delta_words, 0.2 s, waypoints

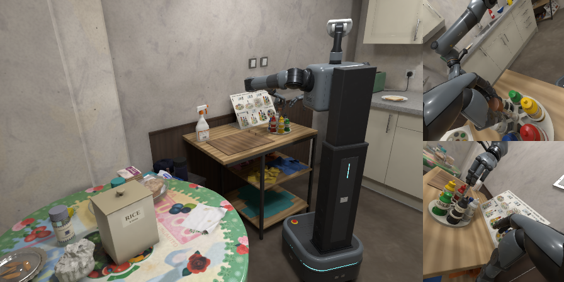R 690 627 2228, -29 96 1, -96 -29 6, 96, tips 17 -13 122, 29 106 123, 6 107 125, -18 107 121. L 500 575 2055, 0 100 2, -98 1 -19, 26, tips 17 -25 123, 25 -68 125, 6 -68 124, -13 -42 57. Base. Camera 762, -2 37 93, 100 5 0

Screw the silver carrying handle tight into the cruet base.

R right 0 tipaway 0 close 1t500500501i500500500m500500500r500500500 L left 2 away 1 cw 26 close 15t504465486i498521493m500517493r500499499 B500500500
